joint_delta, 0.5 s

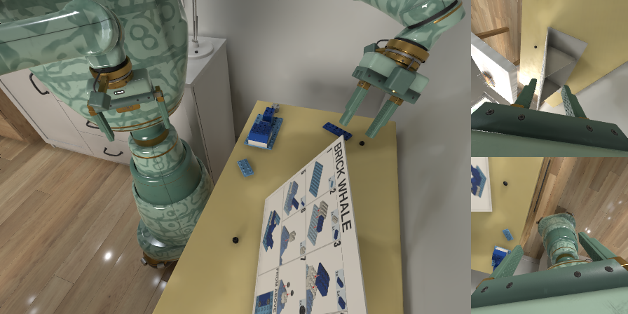R joints 93 5 -96 117 -126 102 -100, 283 35 273, 0 0 -100, 0 -100 0, 110. L joints 27 78 -22 86 139 -90 2, 442 457 286, 25 -54 -80, 40 81 -42, 50. Torso joints 398. Base. Camera 766 148 646, -66 13 -74, 26 96 -7

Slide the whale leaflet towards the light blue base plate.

L664354445405429417587500
